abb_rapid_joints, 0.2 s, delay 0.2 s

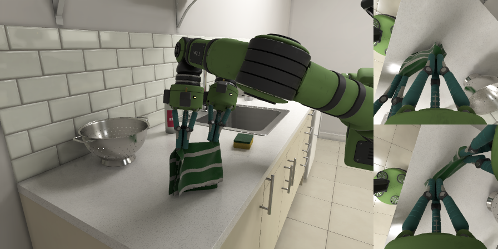R joints 93 -11 -74 66 -83 73 -67, 434 256 148, -6 56 -83, 60 68 42, 4. L joints 124 52 -113 94 100 -103 5, 479 339 151, -3 24 -97, 52 83 19, 6. Torso joints 696. Camera 151 819 383, 52 -80 -30, -84 -54 -2
T_ROB_R: MoveAbsJ [92.9,-11.2,-73.9,66.5,-83.0,72.8,-66.6], vmax, fine, tool0;
T_ROB_R: g_MoveTo 4.4;
T_ROB_L: MoveAbsJ [123.8,51.9,-113.3,93.6,100.0,-102.7,5.4], vmax, fine, tool0;
T_ROB_L: g_MoveTo 6.3;
Set_torso [695.6];

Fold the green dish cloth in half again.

T_ROB_R: MoveAbsJ [91.2,-8.4,-81.8,65.2,-91.7,69.9,-74.0], vmax, fine, tool0;
T_ROB_R: g_MoveTo 0.0;
T_ROB_L: MoveAbsJ [114.1,42.9,-114.5,84.2,96.9,-88.8,6.9], vmax, fine, tool0;
T_ROB_L: g_MoveTo 5.3;
